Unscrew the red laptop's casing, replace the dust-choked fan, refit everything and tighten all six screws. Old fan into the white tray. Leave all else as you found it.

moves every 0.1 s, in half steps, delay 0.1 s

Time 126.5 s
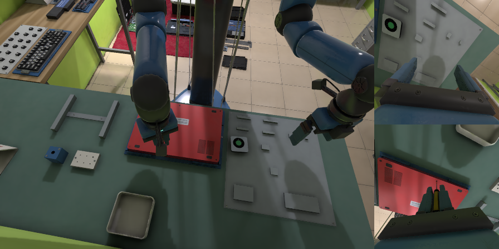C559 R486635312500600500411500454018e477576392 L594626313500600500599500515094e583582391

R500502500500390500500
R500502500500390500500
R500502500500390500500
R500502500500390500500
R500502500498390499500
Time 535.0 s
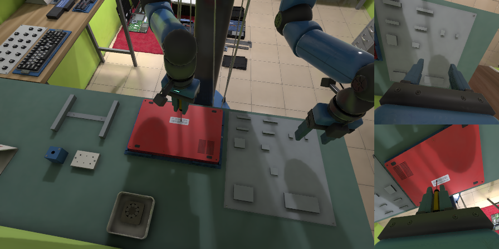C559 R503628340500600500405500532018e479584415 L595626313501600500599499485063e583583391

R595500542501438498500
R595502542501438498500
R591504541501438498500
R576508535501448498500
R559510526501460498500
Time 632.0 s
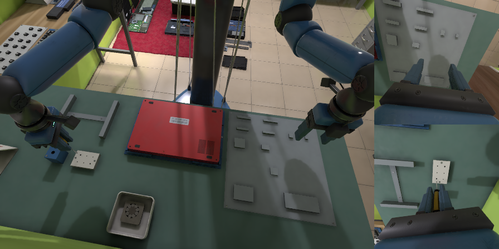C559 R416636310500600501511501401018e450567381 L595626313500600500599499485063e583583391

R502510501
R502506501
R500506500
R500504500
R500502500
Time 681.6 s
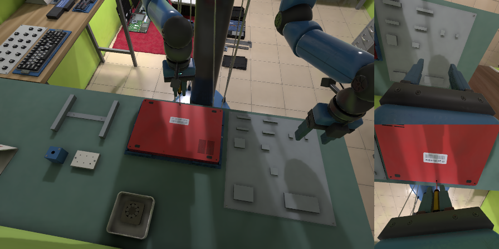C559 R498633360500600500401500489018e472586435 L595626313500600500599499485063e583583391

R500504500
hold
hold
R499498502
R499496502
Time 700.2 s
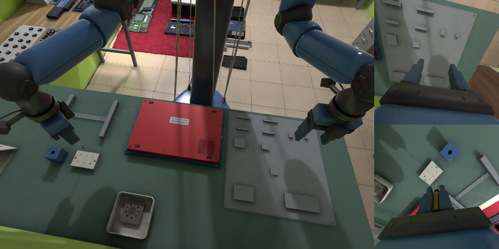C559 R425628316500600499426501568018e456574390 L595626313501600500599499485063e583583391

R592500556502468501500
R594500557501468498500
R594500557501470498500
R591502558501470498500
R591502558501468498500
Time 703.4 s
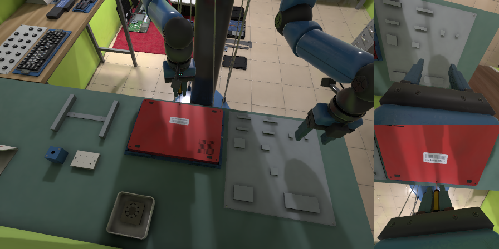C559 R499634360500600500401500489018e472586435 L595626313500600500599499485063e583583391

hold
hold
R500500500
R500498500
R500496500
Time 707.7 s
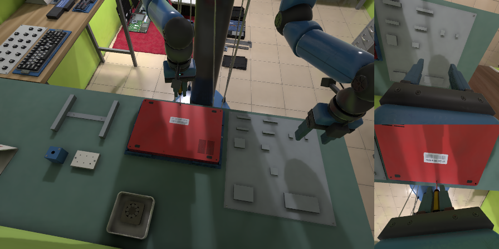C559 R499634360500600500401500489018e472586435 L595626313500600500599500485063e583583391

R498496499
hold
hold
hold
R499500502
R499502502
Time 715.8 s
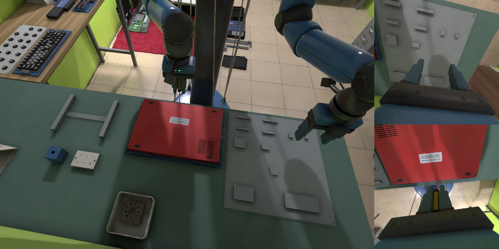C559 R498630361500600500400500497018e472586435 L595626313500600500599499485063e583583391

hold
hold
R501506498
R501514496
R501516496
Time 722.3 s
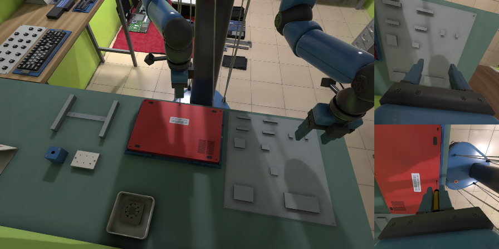C559 R498634360500600500485500599018e472586435 L595626313500600500599499485063e583583391

R500500500500390500500
R500500500500392500500
R500500500501392498500
R499500502501390498500
R499502502500398500500
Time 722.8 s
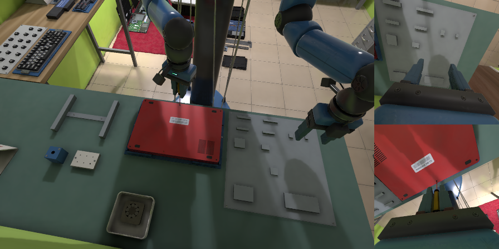C559 R498634360500600500404500526018e472586435 L595626313500600500599499485063e583583391

R500504500498438499500
R500506500500486500500
R500504500500542500500
R500504500500588500500
R500504500500608500500
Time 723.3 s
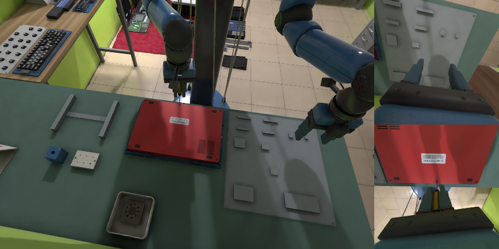C559 R498634360500600500401500511018e472586435 L595626313500600500599499485063e583582391

R500504500500612500500
R500504500500610500500
R500504500500610500500
R500504500500612500500
R500504500500612500500
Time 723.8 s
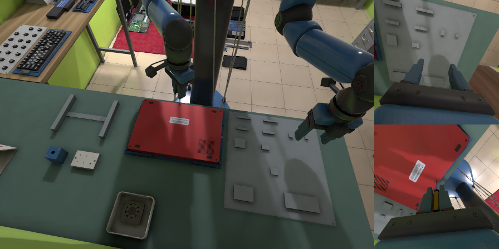C559 R498634360500600500459500591018e472586435 L595626314500600500599499485063e583583391

R500504500500612500500
R500504500500612500500
R500504500500612500500
R500504500500612500500
R500504500500612500500
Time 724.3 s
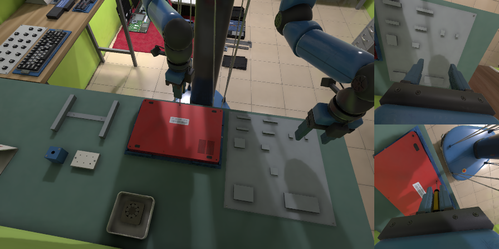C559 R498634360500600500559500581018e472586435 L595626314500600500599499485063e583583391

R500504500500610500500
R500504500500610500500
R500504500500612500500
R500504500500612500500
R500504500500612500500
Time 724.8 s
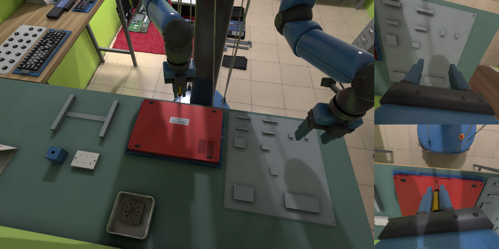C559 R498634360500600500600500490018e472586435 L595626313500600500599499485063e583583391

R500504500500612500500
R500504500500612500500
R500504500500612500500
R500504500500612500500
R500504500500612500500
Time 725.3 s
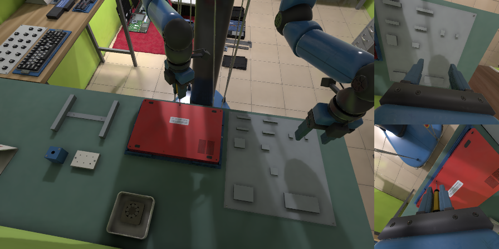C559 R499635360500600500551500414018e472586435 L595626313500600500599499485063e583583391

R500504500500612500500
R499504502500612500500
R499504502500612500500
R500504500500612500500
R500504500500604500500
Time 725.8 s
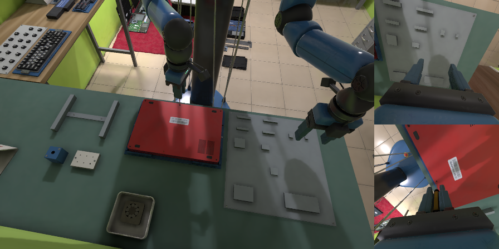C559 R498635360500600500442500418018e472586435 L595626313500600500599499485063e583583391

R500504500500564500500
R500504500500524500500
hold
hold
R499498502
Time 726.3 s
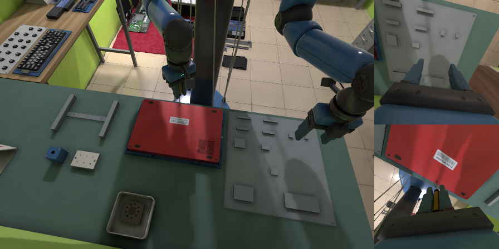C559 R498635360500600500415500447018e472586435 L595626313500600500599499485063e583583391

R499494502500494500500
R500494500500454500500
R500498500500412500500
R500500500500396500500
R500500500500392500500
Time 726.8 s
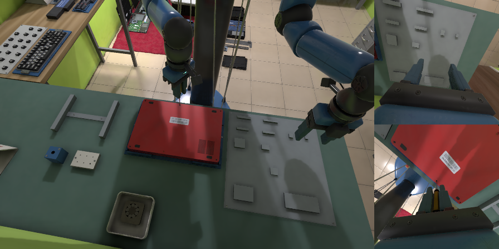C559 R498634360500600500447500415018e472586435 L595626313500600500599499485063e583583391

R500500500500390500500
R500500500500390500500
R500500500500392500500
R500498500500392500500
R499498502500390500500
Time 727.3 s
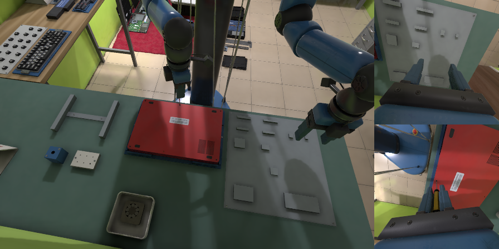C559 R498634360500600500537500407018e472586435 L595626313500600500599499485063e583583391

R499500502500390500500
R500500500502392501500
R500500500502392501500
R500500500500390500500
R500500500500390500500
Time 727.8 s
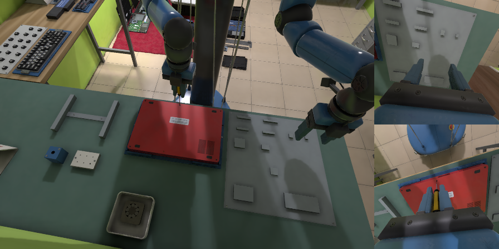C559 R498634360500600500599500485018e472586435 L595626313500600500599499485063e583583391

R500498500500392500500
R500498500500390500500
R500500500500390500500
R500500500500392500500
R500500500500392500500
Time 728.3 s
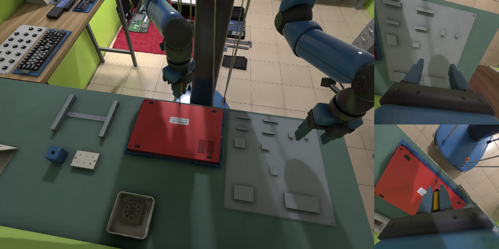C559 R498634360500600500554500584018e472586435 L595626313500600500599499485063e583583391

R500500500500390500500
R500500500500390500500
R500498500500392500500
R500498500500392500500
R500500500500390500500
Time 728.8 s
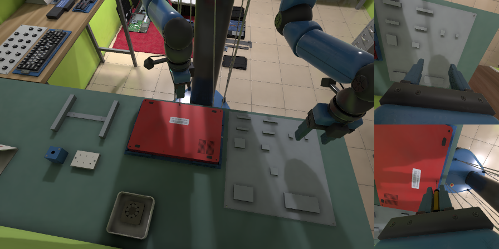C559 R498634360500600500455500589018e472586435 L595626313500600500599499485063e583583391

R500500500500390500500
R500500500501392498500
R499500502501390498500
R499502502500398500500
R500504500500438500500
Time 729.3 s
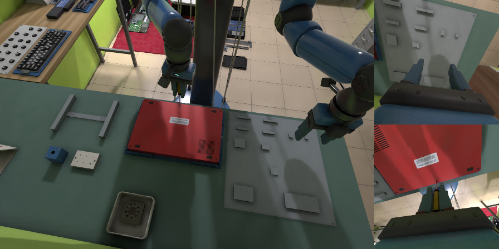C559 R498634360500600500400500506018e472586435 L595626313500600500599499485063e583583391

R500506500500486500500
R500504500500542500500
R500504500500588500500
R500504500500608500500
R500504500500610500500
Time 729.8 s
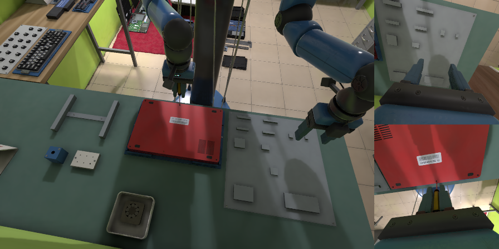C559 R498635360500600500402500522018e472586435 L595626314500600499599499485063e583582391

R500504500500612500500
R500504500499612502500
R500504500499612502500
R498504499500612500500
R498504499500612500500
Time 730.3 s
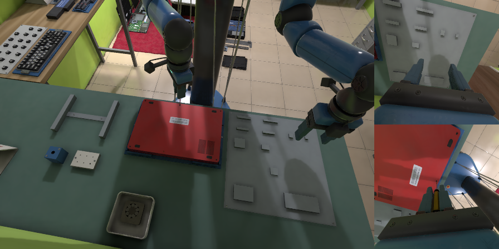C559 R499635360500600500480500598018e472586435 L595626314500600500599500485063e583583391

R498504499499612502500
R498504499499612502500
R498504499500612500500
R498504499500612500500
R500504500499610502500
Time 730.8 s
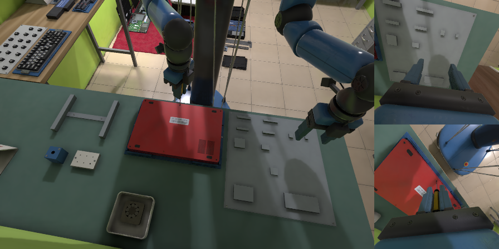C559 R498635360501600500574500567018e472586435 L595626314500600500599500485063e583583391

R499504502499612502500
R497504501500612500500
R497504501500612500500
R500504500502612501500
R499504502502612501500
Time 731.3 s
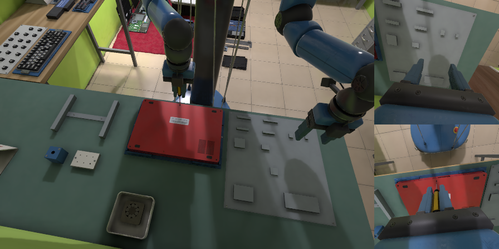C559 R498635360500600500598500480018e472586435 L595626313500600500599500485063e583583391

R499504502500612500500
R499504502500612500500
R499504502500612500500
R499504502500610500500
R500504500500610500500
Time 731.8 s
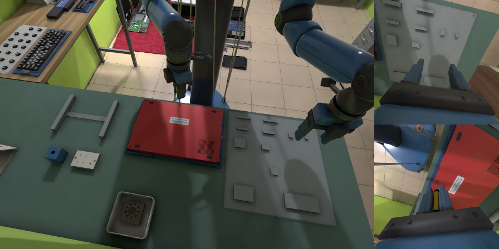C559 R498635360500600499522499402018e472586435 L595626313500600500599499485063e583583391

R500504500500612500500
R500504500500612500500
R500504500500612500500
R500504500500604500500
R500504500500566500500
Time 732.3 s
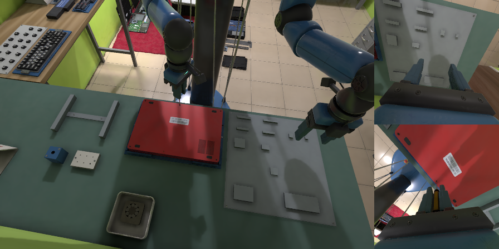C559 R498635360500600500427500431018e472586435 L595626313500600500599499485063e583583391

hold
hold
hold
hold
R500498500
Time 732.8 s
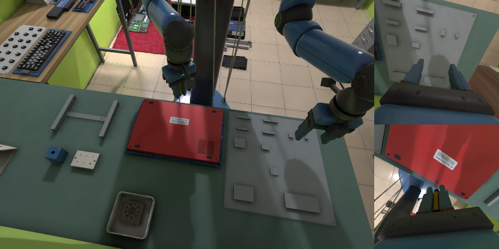C559 R498635360500600500416500446018e472586435 L595626313500600500599499485063e583583391

R500494500500496500500
R500494500500456500500
R500498500501412498500
R500500500501394498500
R500500500500392500500
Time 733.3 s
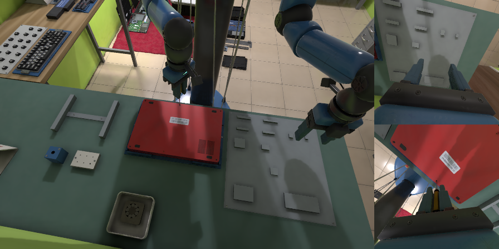C559 R498634360500600500447500415018e472586435 L595626313500600500599499485063e583583391

R500500500500392500500
R500500500500392500500
R500498500500392500500
R501498503500390500500
R499500502501390498500
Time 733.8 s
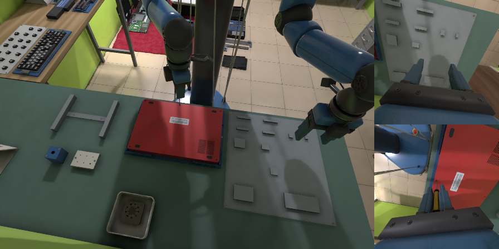C559 R498634360500600500546500411018e472586435 L595626313500600500599499485063e583583391

R500500500501390498500
R500500500500392500500
R500500500500392500500
R500500500500390500500
R500498500500390500500
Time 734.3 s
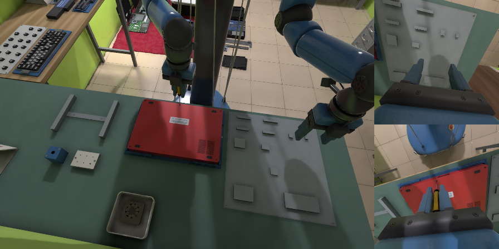C559 R498634360500600500599500485018e472586435 L595626313500600500599499485063e583583391

R500498500500392500500
R500500500500392500500
R500500500500390500500
R500500500500390500500
R500498500500392500500
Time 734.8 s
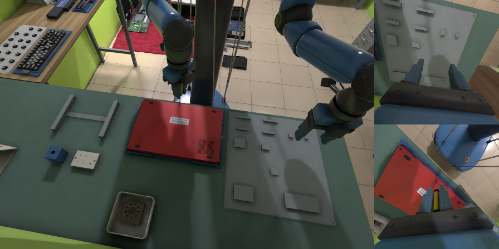C559 R498634360500600500554500584018e472586435 L595626313500600500599499485063e583583391

R500498500500392500500
R500500500500390500500
R500500500500390500500
R500500500500392500500
R500500500501390498500
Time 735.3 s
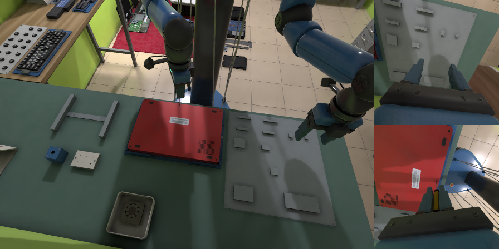C559 R498634360499600500455500589018e472586435 L595626313500600500599499485063e583583391

R499500502501390498500
R499500502498392499500
R500500500498392499500
R500500500500398500500
R500504500500436500500
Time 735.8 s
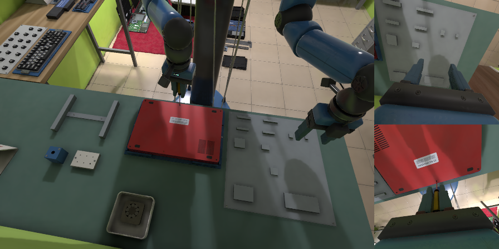C559 R498634360500600500400500507018e472586435 L595626313500600500599499485063e583583391

R500506500500486500500
R500504500500544500500
R500504500500588500500
R500504500500606500500
R500504500500610500500
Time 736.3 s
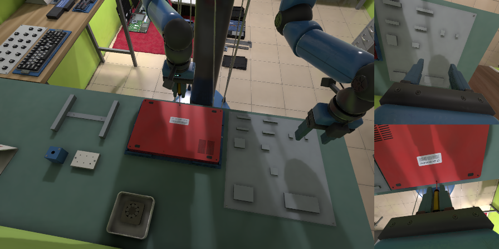C559 R498635360500600500405500531018e472586435 L595626314500600500599499485063e583582391

R500504500500612500500
R500504500500612500500
R500504500500612500500
R500504500500612500500
R500504500500612500500
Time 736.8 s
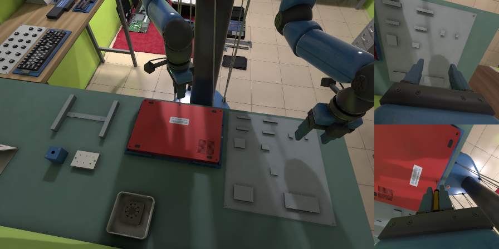C559 R498635360500600500479500598018e472586435 L595626314500600500599499485063e583583391

R500504500500612500500
R500504500500612500500
R500504500500612500500
R500504500500612500500
R500504500500612500500
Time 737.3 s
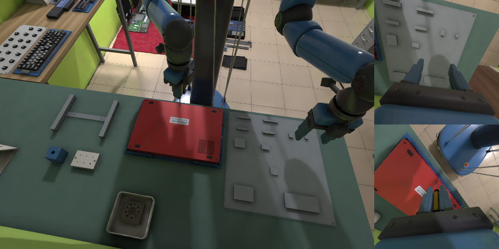C559 R498635360500600500567500574018e472586435 L595626313500600500599499485063e583583391

R500504500500610500500
R500504500500610500500
R500504500499612502500
R500504500499612502500
R498504499500612500500
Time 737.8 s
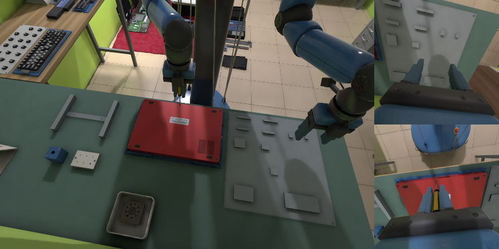C559 R499635360500600500595500470018e472586435 L595626313500600500599500485063e583583391

R498504499500612500500
R498504499500612500500
R499504502499612502500
R499504502499612502500
R497504501500612500500
